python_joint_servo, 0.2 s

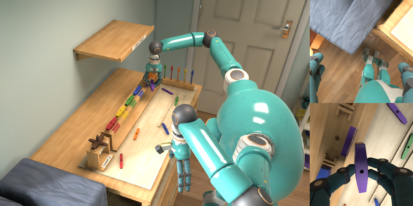R joints 99 96 -86 97 -81 81 11, 468 -456 148, 4 -6 -100, -98 -20 -3, 16, tips 0 -17 145, 12 16 146, -12 16 146. L joints 116 104 -66 131 -56 101 -13, 300 300 292, 0 0 -100, 34 -94 0, 126, tips 0 75 145, 12 -74 147, -12 -74 147. Torso joints 449. Base. Camera 334 991 1063, 6 -81 -59, -99 -11 4
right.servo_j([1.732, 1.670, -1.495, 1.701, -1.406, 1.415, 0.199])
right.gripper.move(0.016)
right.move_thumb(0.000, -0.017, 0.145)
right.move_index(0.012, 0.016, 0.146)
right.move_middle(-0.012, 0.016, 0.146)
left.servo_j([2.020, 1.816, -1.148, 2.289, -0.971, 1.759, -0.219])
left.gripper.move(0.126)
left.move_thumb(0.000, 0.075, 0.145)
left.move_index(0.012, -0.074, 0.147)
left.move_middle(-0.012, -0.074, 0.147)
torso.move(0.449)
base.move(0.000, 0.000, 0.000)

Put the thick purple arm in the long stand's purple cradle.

right.servo_j([1.791, 1.588, -1.549, 1.447, -1.360, 1.477, 0.297])
right.gripper.move(0.001)
right.move_thumb(0.000, -0.005, 0.141)
right.move_index(0.012, 0.007, 0.143)
right.move_middle(-0.012, 0.007, 0.143)
left.servo_j([2.022, 1.818, -1.147, 2.289, -0.970, 1.761, -0.219])
